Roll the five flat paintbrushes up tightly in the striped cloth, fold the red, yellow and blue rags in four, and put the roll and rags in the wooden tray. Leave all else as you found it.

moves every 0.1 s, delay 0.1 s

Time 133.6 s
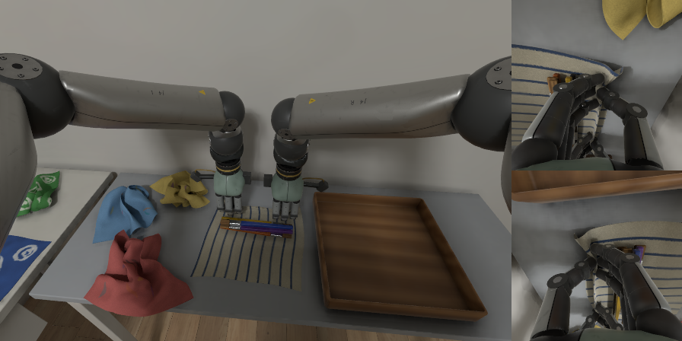C541 R520634362500600502492502400000t500491645i523499646m500508647r477503646e571530313 L486633367501600502508498600000t500509644i523503644m500492647r477500645e432533322

hold
Rm500489496 L499502499
hold
hold
R501503498
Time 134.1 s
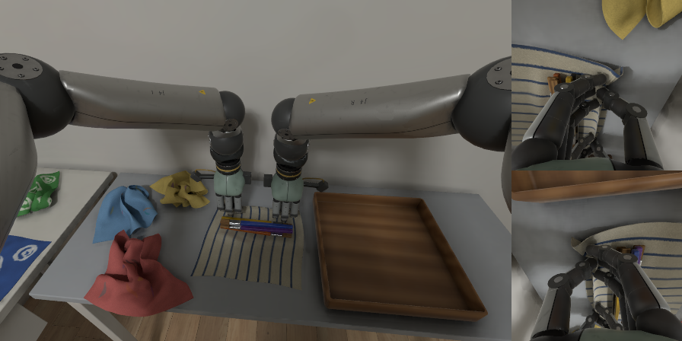C541 R520634362500600502492502400000t500492645i523494643m500509647r477500645e571530313 L486633367501600502509498600000t500508644i523504643m500492647r477500645e432533322

hold
hold
hold
L499503499
R501502498
hold
R502502499
R502503499 L499502499
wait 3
R502501498 L499501498
R502499498 L499500498
R501496497501500500500 L499497497502499501500
R501492496502501499500 L499494495
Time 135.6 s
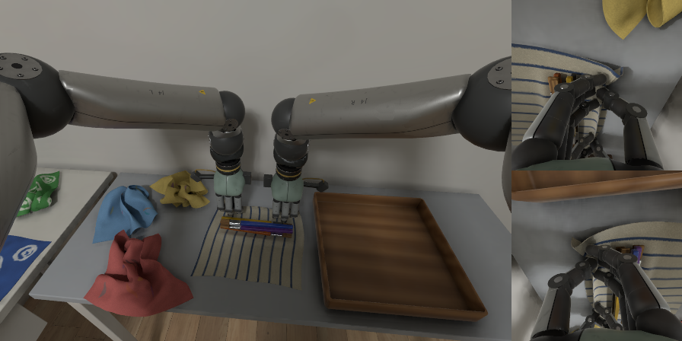C541 R520634362500600502492502400000t500492645i523494643m500509647r477500644e571530313 L486633366501600502509498600000t500508644i523504643m500492647r477500645e432533322

R501490494503501499500 L499491494503499500500
R501491493503500500500 L498491493503500500500
R501492493504500500500 L498493493504500500500
R501492493506500499500 L498494493506500500500
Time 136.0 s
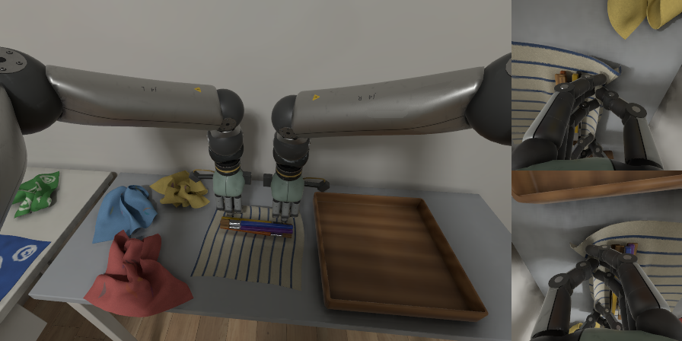C541 R520631360501600505492505400000t500494645i523494643m500510648r477500645e573527311 L486630364500600506508494600000t500508644i523505643m500491648r477500645e429531321

R501493491507500499500 L498494492508499500500
R501494490508501499500 L498494491508499499500
R501495490508501499500 L498495490507500499500
R500496490507500499500 L498496490507500500500
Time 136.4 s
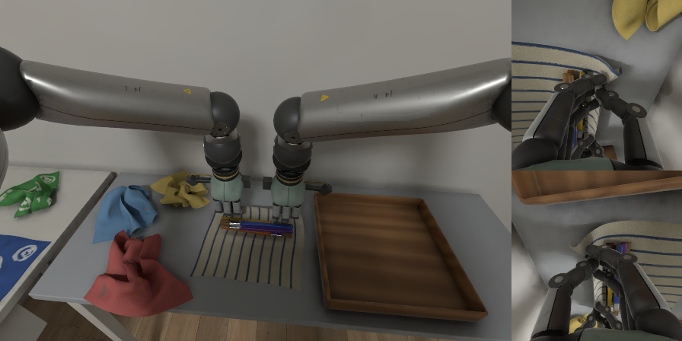C541 R520628357502599515492515402000t500494645i523494643m500510648r477500645e577524310 L486628361501599516507484598000t500508644i523505643m500491648r477500645e424529319

R501497491507500499500r500497498 L498497490507500500500
R501498490508500499500 L498498490507500499500
R501498490508500499500 L498499490507500499500
R500499489507500499500 L498499489508500500500
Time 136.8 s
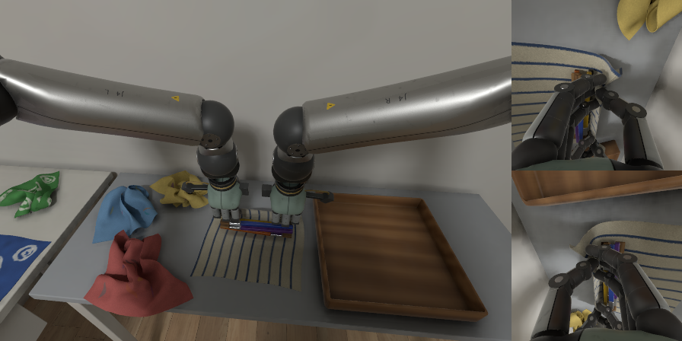C541 R520627353502596526492526404000t500494644i523493643m500510648r477500644e579522308 L486627358502596526508474596000t500508644i523505643m500491648r477500645e421527317

R500499489507500499500 L498500489508500500500
R501500489507500499500 L498500489507500499500
R500500489507500500500 L498500489506499499500
R500500489507500500500 L498500489506499499500
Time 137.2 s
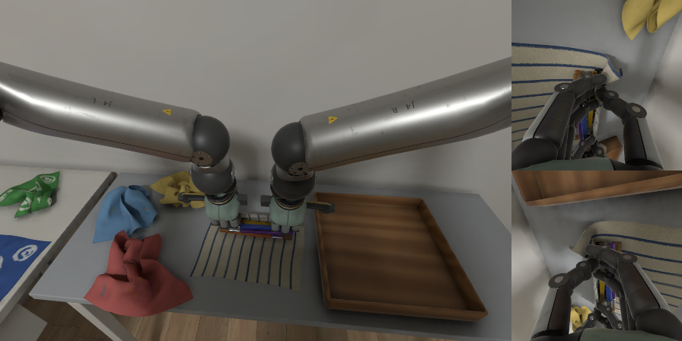C541 R519627349503593536493536407000t500494644i523493643m500510648r477500644e579521308 L485627354503593537508463593000t500508644i523505643m500491648r477500645e419527317

R500499489506500499500 L498500489506500500500
R500500489505500499500 L498500490506500500500
R501500491504500499500 L498501492504500500500
R501500495503501500500 L499501495502500500500e503498500
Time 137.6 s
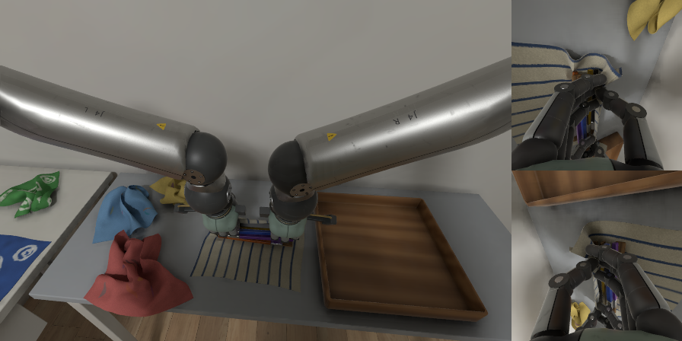C541 R519627345504590544493544411000t500494644i523493643m500510648r477500644e577520308 L485627350504589545507455589000t500508644i523505643m500491648r477500645e419527317

R501499497 L499500497
hold
hold
hold
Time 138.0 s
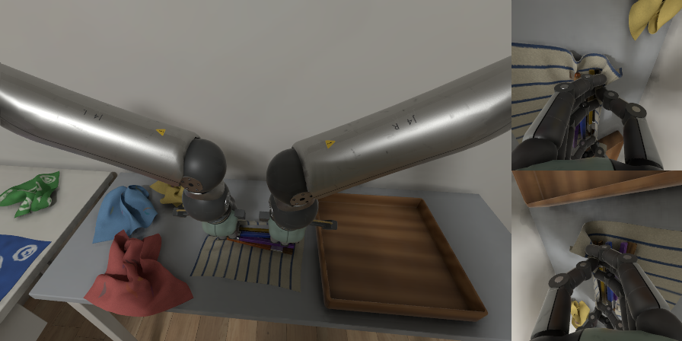C541 R519627344504588546493547412000t500494644i523493643m500510648r477500644e576520308 L485627349504588547507453588000t500508644i523505643m500491648r477500645e419526316

hold
hold
hold
hold
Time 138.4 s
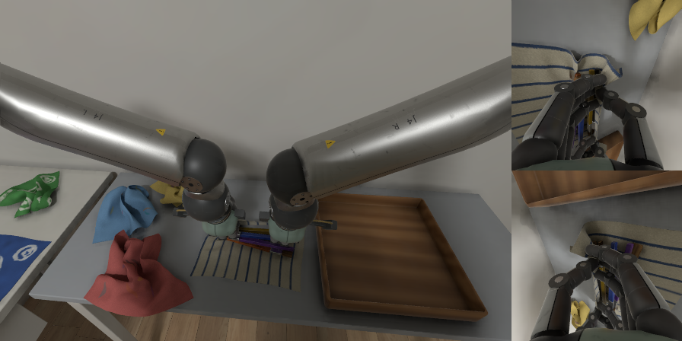C541 R519627344504588546493547412000t500494644i523493643m500510648r477500644e576520308 L485627349504588546507453588000t500508644i523505643m500491648r477500645e419526316

hold
hold
hold
hold
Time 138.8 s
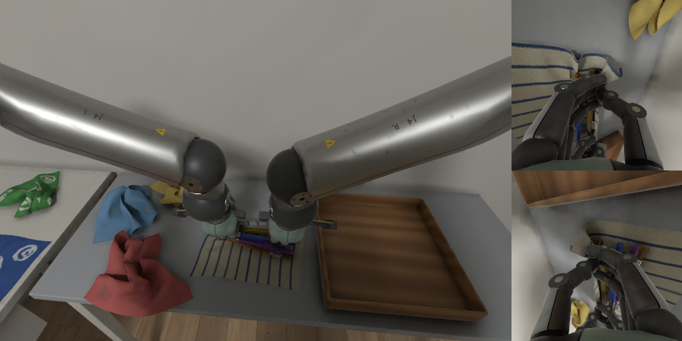C541 R519627344504588546493547412000t500494644i523493643m500510648r477500644e576520308 L485627349504588546507453588000t500508644i523505643m500491648r477500645e419526316

hold
hold
hold
hold
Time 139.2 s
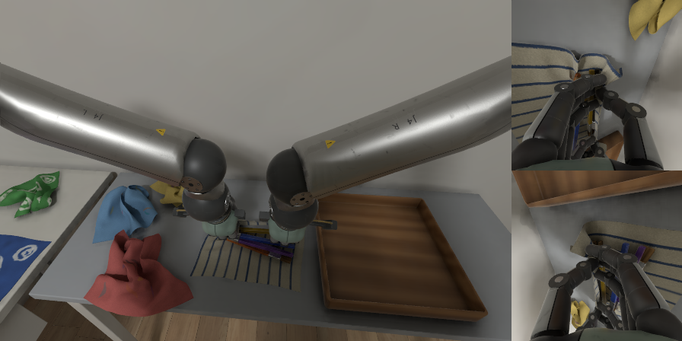C541 R519627344504588546493547412000t500494644i523493643m500510648r477500644e576520308 L485627349504588546507453588000t500508644i523505643m500491648r477500645e419526316

R502499501499500500500 L499499501
R502499504498500500500 L500499504498500501500
R502498508495500500500e503499499 L500498508495499501500
R502497512493500500500 L500498512493499501500
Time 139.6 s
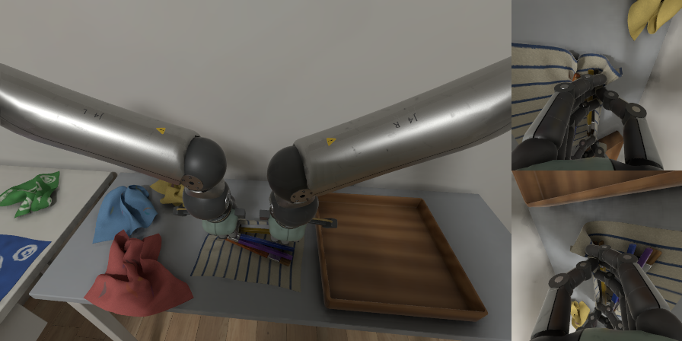C541 R519627345504589545493545411000t500494644i523493643m500510648r477500644e577520308 L485627349503589546507454589000t500508644i523505643m500491648r477500645e419526317

R503497514493500501500 L501497514493500501500
R503498514492500501500 L501498514493500501500
R503499514491500501500 L501499514491500501500
R502500514491500501500 L500500515490500501500
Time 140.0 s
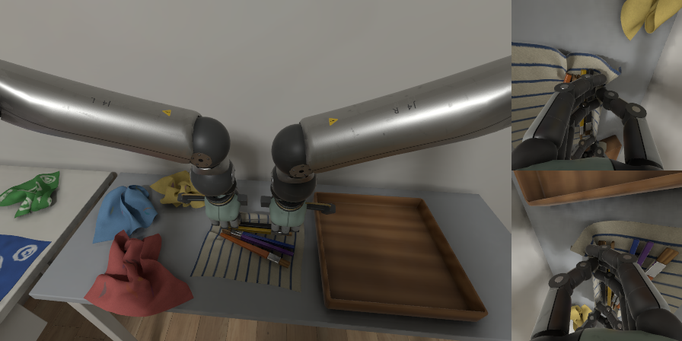C541 R519626351503594535493535407000t500494644i523493643m500510648r477500644e579520308 L486626355502593536507464593000t500507644i523505643m500491648r477500645e420526317

R502502514491500501500 L500501515490500501500
R503503513490500501500 L501503514491500501500
R503504513490500501500 L501504513491500501500
R503504513491501501500 L500504513491499501500
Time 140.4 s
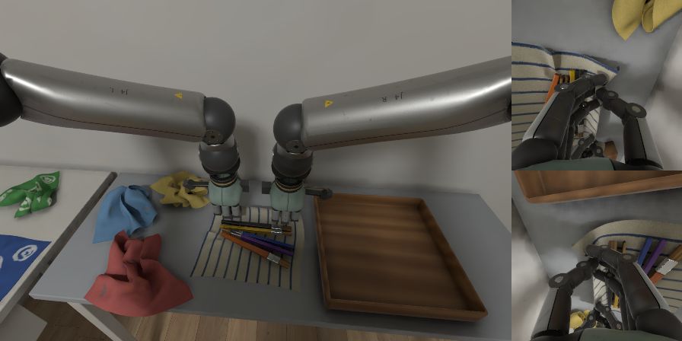C541 R520627357502598522493522403000t500494644i523493643m500510648r477500644e578523309 L486627361501598522508478597000t500507644i523505643m500491648r477500645e423528318

R503505512491501500500 L500505513491499501500
R503506512492500500500 L500506513492500501500
R503507512493500501500 L500507512493500501500
R503507510493500501500 L500506511493500501500
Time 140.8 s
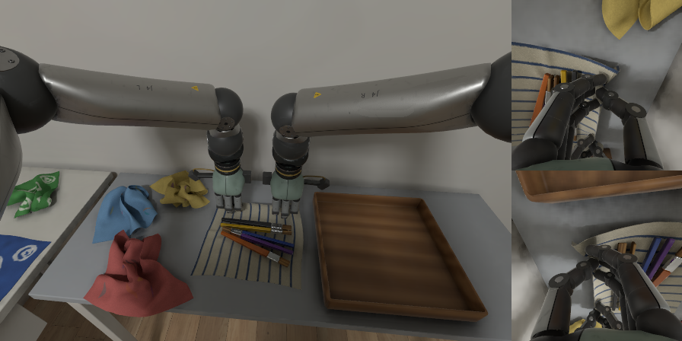C541 R520630362501600508492509401000t500494644i523493643m500511648r477500644e573527311 L486630366500600509508491599000t500507644i523505643m500491648r477500645e429531321

R502505508495500501500 L500504508495500500500
R502503504497500500500 L499502505497500500500
R502500501 L499501502
hold
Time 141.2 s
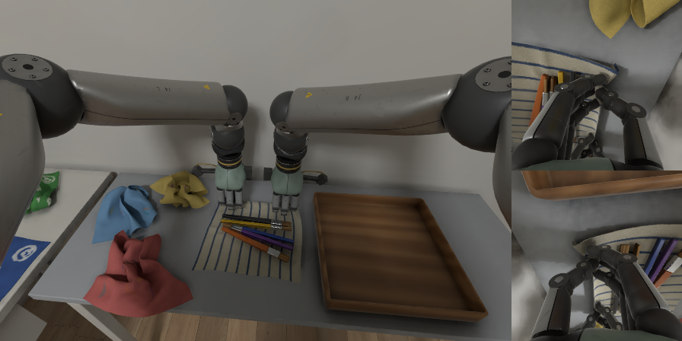C541 R520632366500600500493500400000t500494644i523493643m500511648r477500644e568531313 L487632370500600501508499600000t500507644i523505643m500491648r477500645e435534322

R502499499500501500500
hold
hold
hold
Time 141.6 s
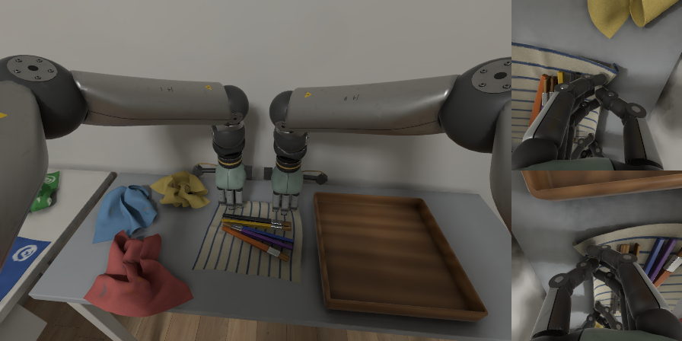C541 R520632366500600500492500400000t500494644i523493643m500511648r477500644e568531313 L487632370500600500508500600000t500507644i523505643m500491648r477500645e435534322

hold
Ri500500501
Rt500509495i500506502m500492496r500502500 Lt500493496i500495502m500507497r500499500
Rt500491500i500519504m500506499r500516503 Lt500509500i500480504m500493499r500484502
Rt500475501i500532503m500518499r500526502 Lt500524501i500472503m500480499r500471502
Rt500471501i500533502m500522499r500521501 Lt500527502i500471502m500477499r500476501
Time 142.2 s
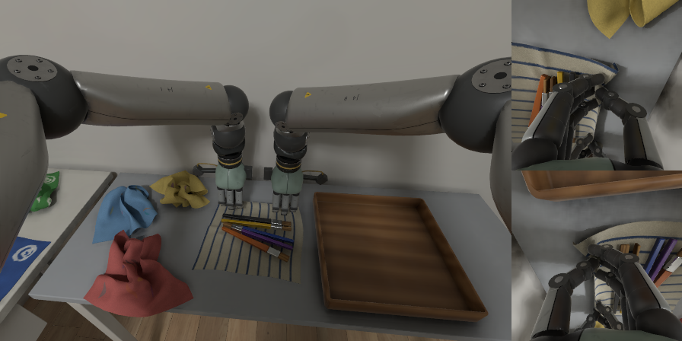C541 R521632366500600500492500400000t500494644i523500645m500511647r477505645e568531313 L487632370500600500508500600000t500508643i523499645m500490647r477496646e435534322

Rr500520500 Lt500521501i500479501m500482500r500480500
Rr500512500 Li500487500
Rt500495500
Rm500501500 Lt500502500
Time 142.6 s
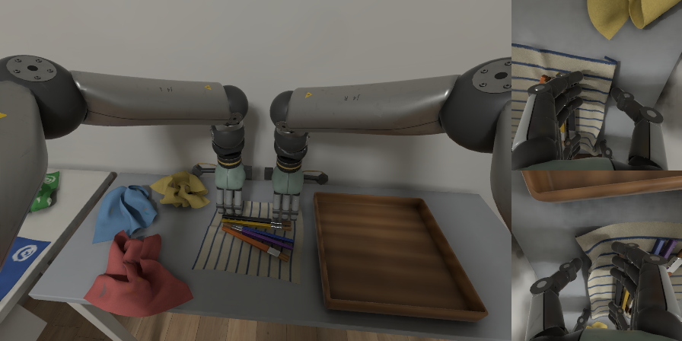C541 R521632366500600500492500400047t500467645i523531647m500532646r477530647e568531313 L486632370500600500508500600046t500533645i523470647m500468647r477469647e435534322

hold
hold
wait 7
R500497499t500498500i500502500m500502500r500502500 L500496499t500502500i500498500m500498500r500498500
R500493499t500494500i500506500m500506500r500506500 L501492499t500506500i500494500m500494500r500494500
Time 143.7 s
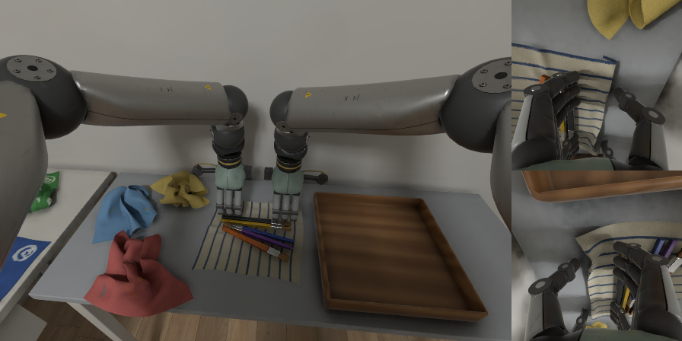C541 R521632366500600500492500400050t500466645i523533647m500533646r477533647e568531313 L486632370500600500508500600049t500535645i523467647m500467647r477467647e435534322

R499487499t500491500i500509500m500509500r500509500 L501486499t500509500i500491500m500491500r500491500
R499482497t500489500i500511500m500511500r500511500 L501482498t500511500i500489500m500489500r500489500
R499480491t500488500i500512500m500511500r500511500 L500481493t500512500i500489500m500488500r500489500
R499482484t500487500i500512500m500512500r500512500 L499483486t500510500i500491500m500490500r500491500
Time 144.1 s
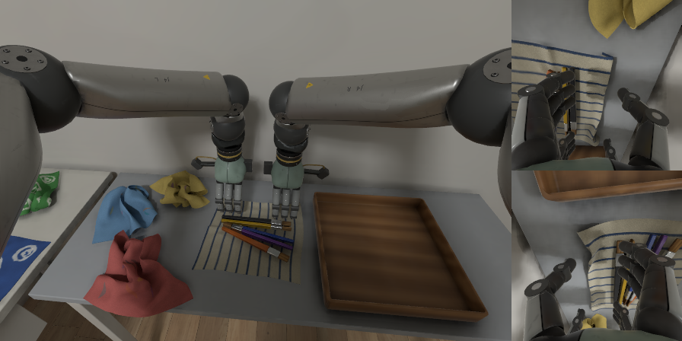C541 R520626365500600500492500400069t500457645i523543647m500543647r477543647e568528312 L487626370500600501508499600068t500543645i523457647m500457647r477457647e435531321

R498485478t500487500i500512500m500512500r500512500 L499485483t500507500i500494500
R498488475t500489500i500510500m500510500r500510500e509488494 L499488481e493490496
R498490478 L499491482
R499492481 L499492484
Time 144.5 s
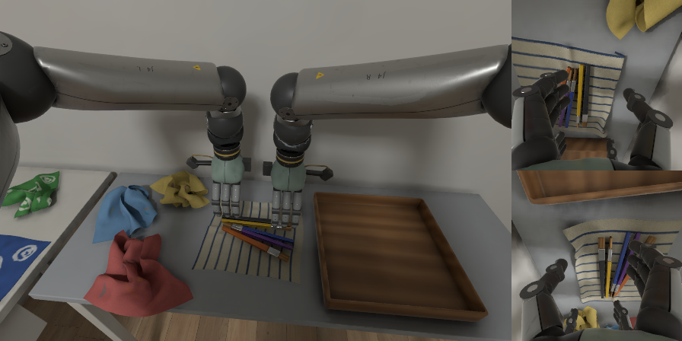C541 R520620356500600500492500400096t500443645i523556647m500556647r477556647e573523310 L486620363500600501508499600084t500551645i523450647m500450647r477450647e431526319

R499494486 L499494489
R499496491 L500496493
R500498495 L500498496
hold
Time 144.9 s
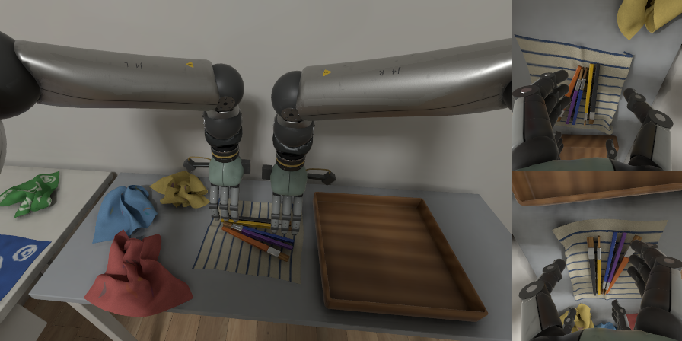C541 R519618351500600500492500400099t500441645i523558647m500558647r477558647e576520308 L486618359500600501508499600084t500552645i523450647m500449647r477450647e428524318

hold
R500500497t500498500i500502500m500502500r500502500 L500500497t500499500i500501500m500501500
R499502495t500494500i500505500m500505500r500505500 L499502496
R498505491t500491500i500508500m500509500r500509500 L498505494
R497508488501499500500t500489500i500510500m500510500r500511500 L498508492
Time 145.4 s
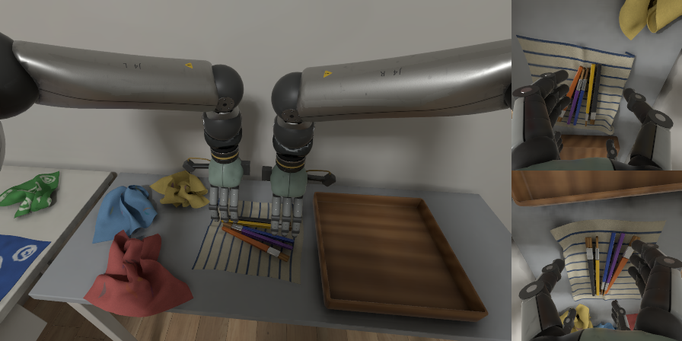C541 R519619350500600500492500400103t500439645i523560647m500560647r477559647e576520308 L486619358500600500508500600083t500551645i523450647m500450647r477450647e427525318

R496509487t500490500i500510500m500511500r500511500 L498509491
R496509487i500508500 L498508492501500500500
R497510488t500495500m500504500r500503500 L498509493
R498511490501500500500i500501500 L498512493
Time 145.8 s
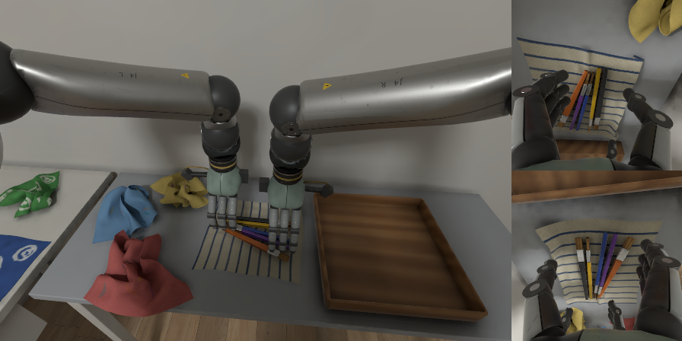C541 R517623346500600501493501400126t500427645i523573647m500573647r477573647e577522309 L485623355500600501508499600083t500551645i523451647m500450647r477450647e425526318

R499513494 L499514495
R500514497 L500514497
R500511499 L500510499
R500506499 L500506499
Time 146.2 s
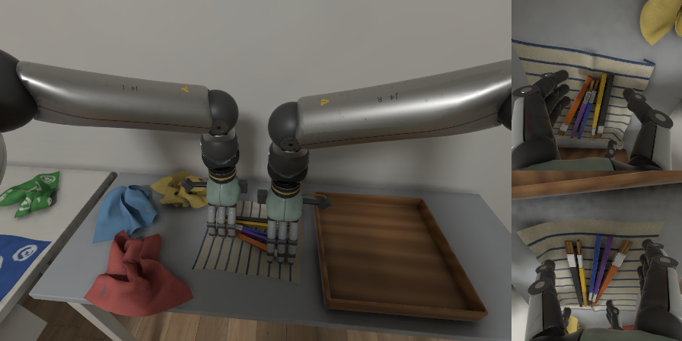C541 R517629343501600502493502400126t500424645i523574647m500574647r477574647e578525310 L484629354500600501508499600083t500551645i523451647m500450647r477450647e424530319

hold
hold
L500499499
hold
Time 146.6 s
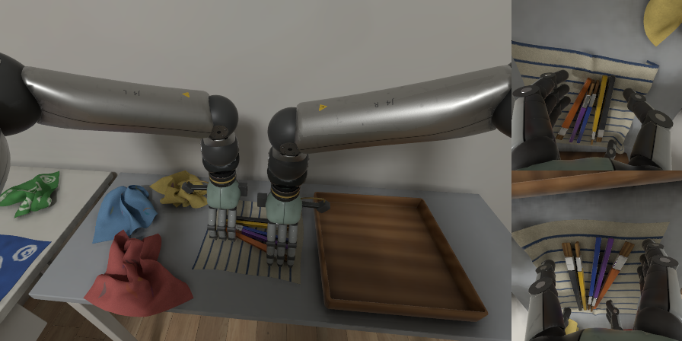C541 R517631343500600502493502400126t500424645i523574647m500574647r477574647e577526310 L484631354500600501508499600083t500551645i523451647m500450647r477450647e424531320

R501500499
R501501499 L500500499
R500502499 L501501499
R500503499 L501503499
R500503499500501501500 L500503499
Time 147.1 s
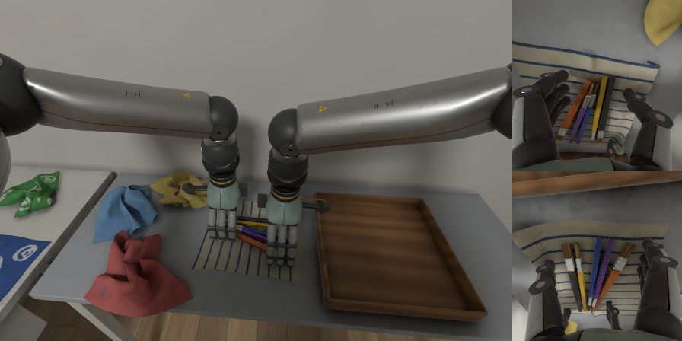C541 R517631343500600502493502400126t500424645i523574647m500574647r477574647e577527311 L484631354500600501508499600083t500551645i523451647m500450647r477450647e424531320

R500503499 L500503499501500500500
R500502499
L500500499
hold
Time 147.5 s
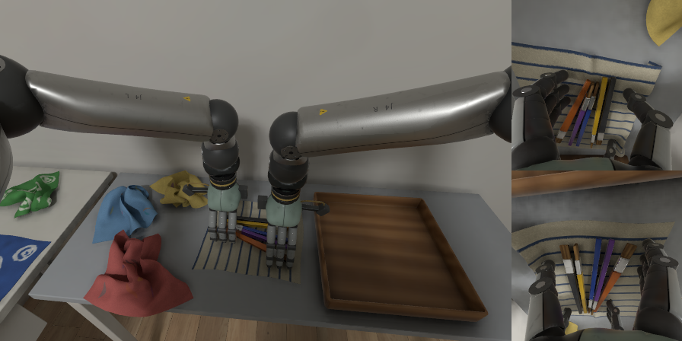C541 R517633343500600502492501400126t500424645i523574647m500574647r477574647e578528311 L484632354500600502508498600083t500551645i523451647m500450647r477450647e424532320

hold
R501499500t500504500i500497500m500496500r500497500 Lt500497500i500503500m500503500r500503500
R501499501t500507500i500493500m500493500r500493500 Lt500494500i500507500m500506500r500507500
R501499502t500510500i500491500m500491500r500491500 Lt500491500i500510500m500509500r500510500
R501500502t500510499i500490499m500490499r500490499 Lt500490500i500511500m500511500r500511500
R501500502t500509499i500490499m500490499r500490499 L500500499i500511500m500512500r500511500
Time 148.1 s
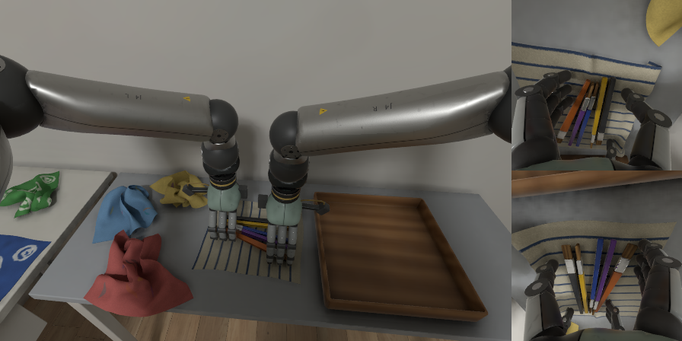C541 R517633344500600502492502400118t500431646i523567647m500567647r477567647e578528311 L484632354500600502508498600073t500546645i523456647m500455647r477456647e424532320

Rt500507499i500490499m500490499r500490499 Lt500494500i500510500m500511500r500511500
R500499501t500506500i500490500m500490500r500490500 Lt500493500i500505500m500505500r500505500
R500499502t500506499i500490500m500489500r500489500 Lt500495500i500504500m500504500r500504500
R501499502t500507499i500489500m500488500r500489500 L500499499500500499500t500495500
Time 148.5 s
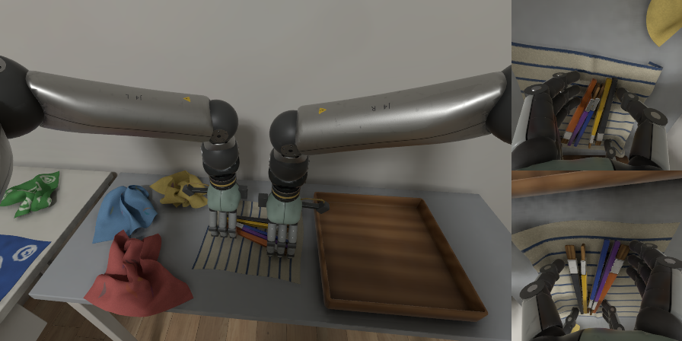C541 R517633345500600501492501400096t500440645i523554646m500554646r477554646e577528311 L484633354500600502508498600053t500538645i523468647m500467647r477468647e424532320

R501499502t500508499i500488500m500488500r500488500 Lt500499500i500501500m500501500r500501500
R501499502t500509500i500488500m500488500r500489500 Lt500496499i500503499m500503499r500503499
R500500502t500509500i500489500m500494500r500489500 L501499499t500492498i500505499m500505499r500505499
R500500502t500510500i500495500m500495500r500495500 Lt500491498i500505499m500505499r500505499
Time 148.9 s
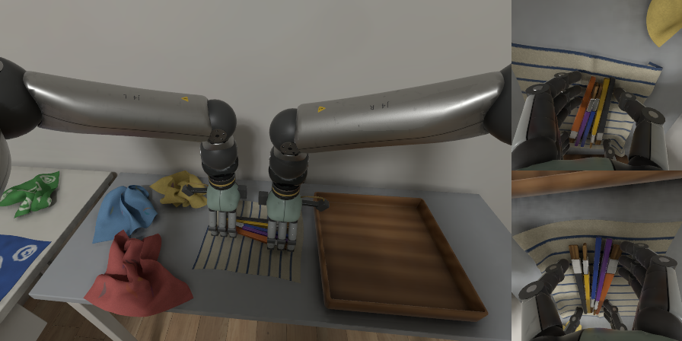C541 R517633346500600501492501400074t500449645i523541647m500540646r477540646e577528311 L484633354501600502508498600048t500535645i523470647m500469647r477469647e424532320

R500499502t500510500i500495500m500495500r500496500 Lt500492499m500504500r500505500
R501499502t500510500i500501500 Lt500501501i500497501m500497501r500499501
R501500501t500501500i500498500m500499500 Li500496501
R500500501t500504500i500495500m500496500r500496500 Lt500503501
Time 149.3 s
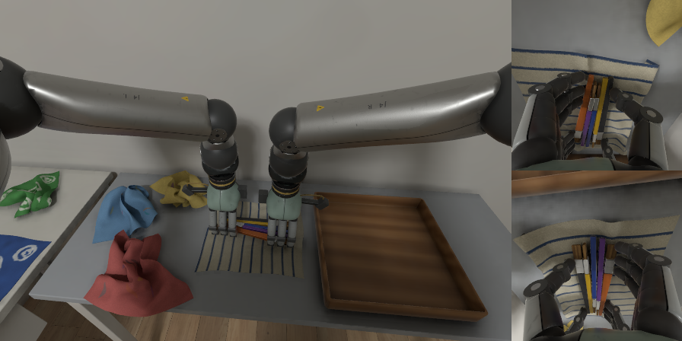C541 R517633348500600501492501400058t500459645i523535647m500534646r477534646e577529311 L484632354501600502508498600038t500529644i523474646m500473646r477470647e424532320

R500499502t500504500r500495500 Lt500503501
R501500502500500499500i500495500m500496500r500495500
R501500502t500505500i500496500m500496500r500495500 Lr500501500
R500499502i500503500m500502500r500503500 Lr500501499
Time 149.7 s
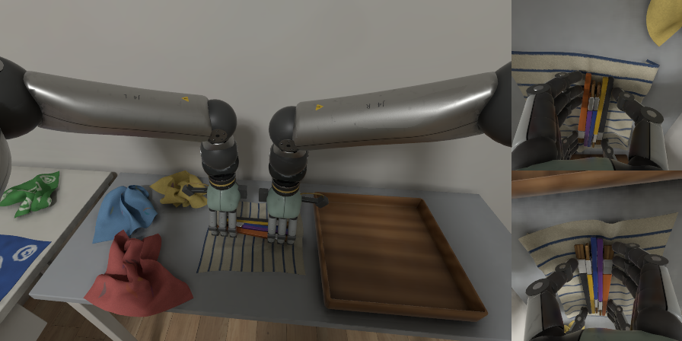C541 R517633349500600501492501400052t500462645i523530647m500531646r477530647e576529311 L484633354501600502508498600045t500533645i523470647m500470647r477469647e424532320

R500499502r500504500
R501500501t500503500m500504500r500504500 Lt500499500
R501500501m500502500r500503500 L500499500
R501500502t500502500r500501500
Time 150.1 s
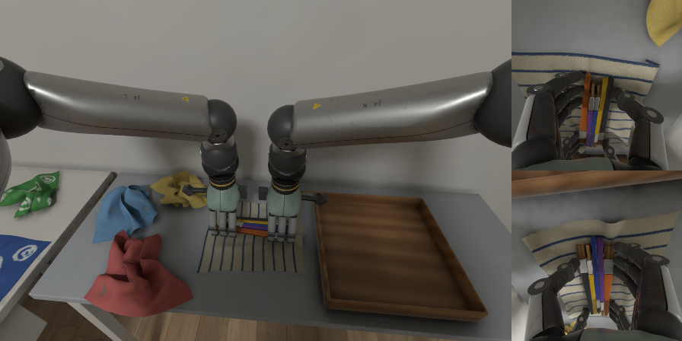C541 R517633350501600501492501400050t500465645i523533647m500533646r477533647e575529312 L484633354501600502508498600045t500533646i523470647m500470647r477470646e424532320

R500500502m500499500r500499500 Lt500499499
Lt500498499
hold
hold
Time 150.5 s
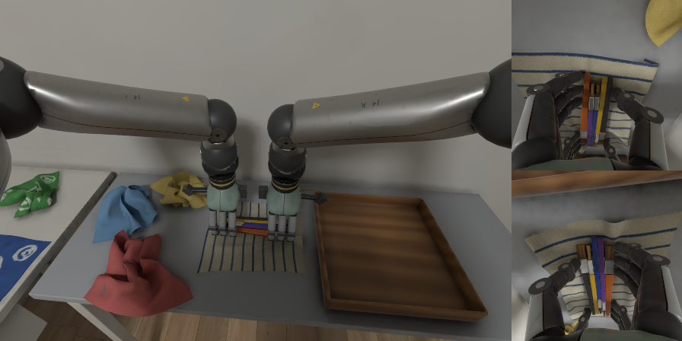C541 R517633351501600501492501400050t500466645i523533647m500533646r477534647e575529312 L484633354501600502508498600044t500532645i523470647m500470647r477470646e424532320

Rm500499501
Rr500498500
Rt500501500
Rt500500499m500499500
Rt500499500r500498500
Rt500498500i500501500m500501500r500499500 Lt500501500i500498500m500498500r500499501
R501499499501500500500t500494500i500505500m500505500r500504500 Lt500504500i500496500m500496500r500496501
Rt500494500m500506500r500505500 L501499499i500496500
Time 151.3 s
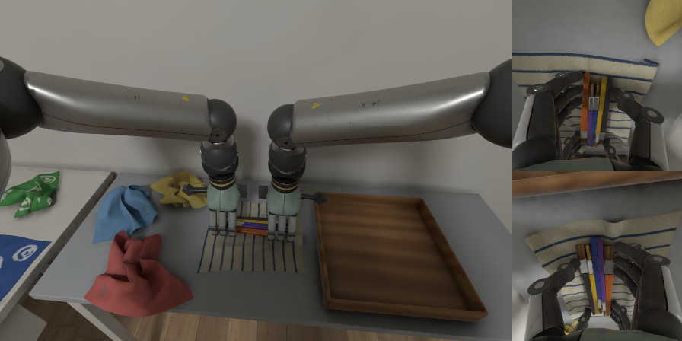C541 R517633351500600501492501400050t500465645i523533647m500533647r477533647e575529312 L484633354501600502508498600044t500532645i523470647m500470647r477469647e424532320

R500499499 Lr500498500
Rt500498500m500502500 Lr500499499
hold
hold
L500498499
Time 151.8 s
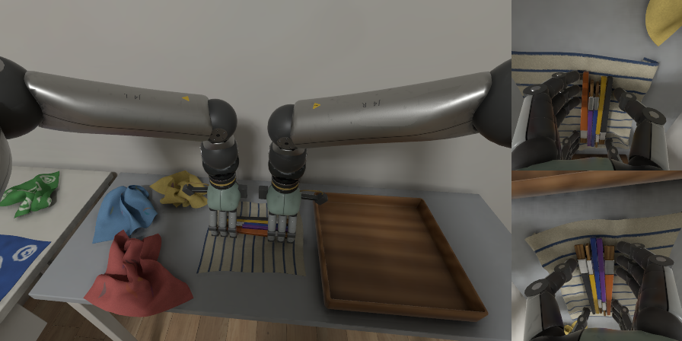C541 R517633351501600502492502400061t500460645i523538646m500538647r477538647e575529312 L484633354501600502508498600051t500535645i523466647m500466647r477466647e424532320

R500498499
hold
hold
hold
R501497499t500504500i500497500m500496500r500496500 L500497499t500497500i500504500m500504500r500503500
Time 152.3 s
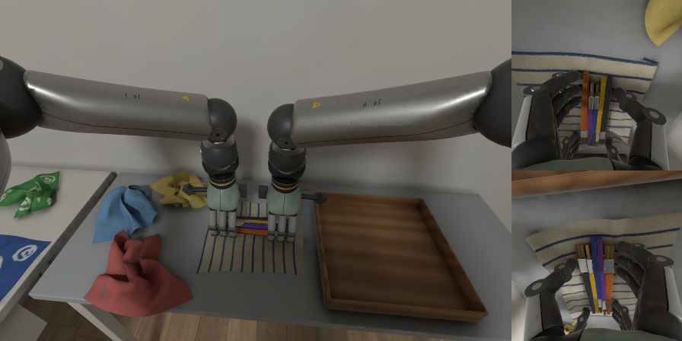C541 R517632351501600502492502400061t500460645i523538646m500538647r477538647e575529312 L484632354501600502508498600051t500535645i523466647m500466647r477466646e424532320

R501494499t500507500i500493500m500493500r500493500 L500495499t500493500i500507500m500508500r500507500
R500488500t500510500i500490500m500490500r500490500 L501491499t500490500i500510500m500510500r500510500
R500484501t500501500i500499500m500499500r500499500 L501487500t500489500i500505500m500506500r500511500
R502482505t500505499i500498499m500497499r500498499 L501486505t500495500i500505500m500506500r500505500
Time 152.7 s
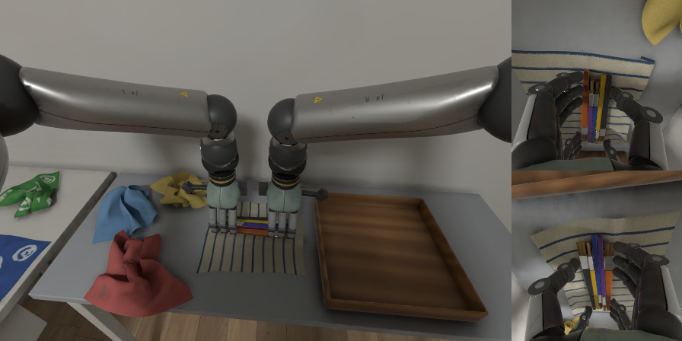C541 R517629351500600502492502400047t500467645i523531647m500531647r477531647e575527311 L484630354501600502508498600036t500529645i523474647m500474647r477473646e424531319

R503483510t500502500i500498500m500497500r500497500 L501487510t500496500i500504500r500504500
R503489516t500505500i500495500m500495500r500495500e491494499 L502491516t500497499m500503499r500501499
R504495519m500496500 L503495521t500499500i500501500m500501500r500501500
R504498521t500502500i500499500m500499500r500499500 L503499522t500499500i500501500m500502500
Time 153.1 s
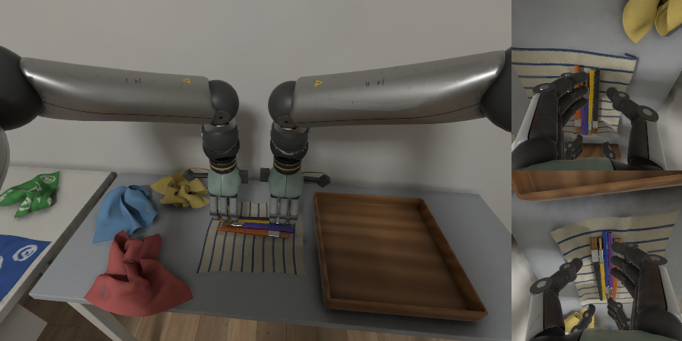C541 R518623357500600502492502400041t500470645i523528646m500528647r477528647e574524310 L485625360501600502508498600027t500523644i523478647m500479647r477478646e426529319

R505499521t500505499i500498499m500497499r500498499 L503499522t500496499i500502499m500503499r500502500
R504500520t500499500i500501500m500499500r500500501 L503499521t500501500i500501500m500501500r500499500
R504502519500500500500t500503500i500499500m500498500r500499500 L503501521t500500501m500499500r500501500e520501503
R504507516t500500501i500500501m500500501 L502506518e520505504
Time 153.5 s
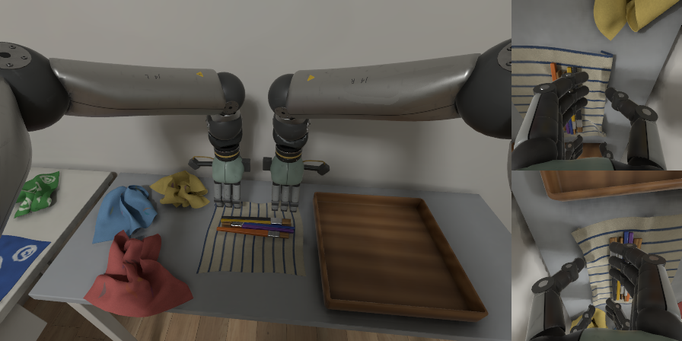C541 R520624366501600502492502400036t500472644i523527646m500526646r477527647e569525311 L486625370501600501508499600024t500522644i523479646m500480646r477478646e432530321

R503513513t500501500m500499500 L502510514
R502516507t500499500i500499500m500501500 L501513506
R500516502i500499500 L500513501500500501500
R500512498500500500500 L500509499
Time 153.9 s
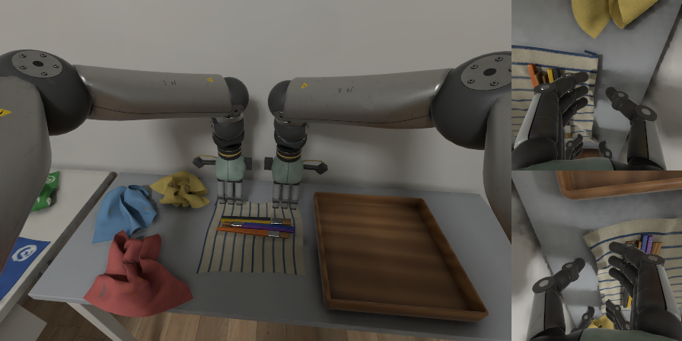C541 R521629371500600502492502400036t500472645i523527647m500526647r477526646e565530312 L487630375501600501508499600026t500523645i523479647m500479647r477479646e438532322

R501506498 L501505499
R501502499
hold
hold
